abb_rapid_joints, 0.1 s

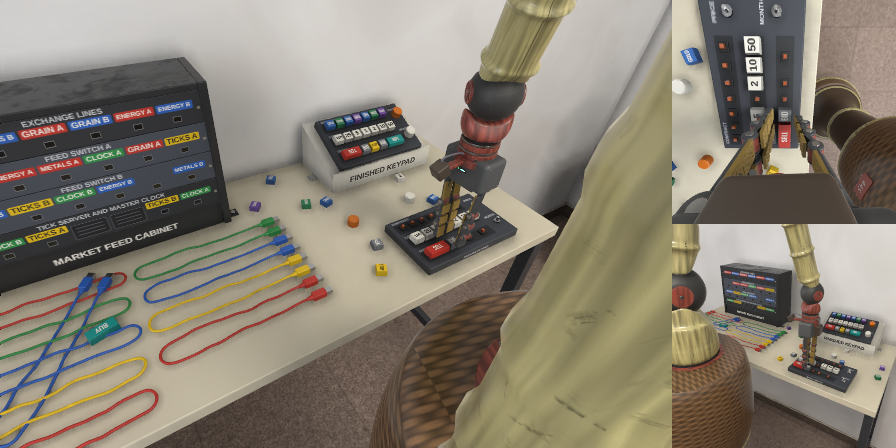R joints 18 7 45 108 0 20 55, 424 -129 67, 0 0 -100, -96 -28 0, 32. Torso joints 303. Base. Camera -57 274 570, 72 -24 -65, -29 -96 3
MoveAbsJ [18.2,7.4,44.6,108.1,0.3,19.7,55.1], vmax, fine, tool0;
g_MoveTo 31.7;
Set_torso [302.8];
Set_base [0.0,0.0,0.0];

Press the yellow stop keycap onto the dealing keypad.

MoveAbsJ [14.1,5.3,44.3,110.0,0.3,20.2,47.2], vmax, fine, tool0;
g_MoveTo 35.5;
Set_base [0.1,-0.2,0.0];
